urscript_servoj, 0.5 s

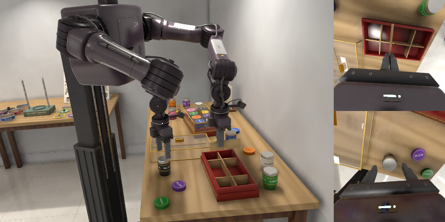R joints 69 7 -115 112 -72 -30 147, 223 2 100, 0 0 -100, 73 -68 0, 72. L joints 80 19 -106 89 -71 -9 9, 444 51 142, 0 0 -100, 49 -87 0, 3. Torso joints 878. Base. Camera 629 -872 613, -37 87 -33, 93 37 -7
servoj([1.2012, 0.1250, -2.0059, 1.9484, -1.2582, -0.5225, 2.5737]) # right
rq_move(89) # right
servoj([1.3956, 0.3332, -1.8484, 1.5589, -1.2357, -0.1652, 0.1647]) # left
rq_move(248) # left
set_torso([0.878])
set_base([0.000, 0.000, 0.0000])

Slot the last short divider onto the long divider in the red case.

servoj([1.2019, 0.1273, -2.0059, 1.9522, -1.2580, -0.5234, 2.5742]) # right
servoj([1.3456, 0.2421, -1.8809, 1.4294, -1.1768, -0.1717, 0.0790]) # left
rq_move(255) # left
set_base([0.000, 0.000, -0.0005])
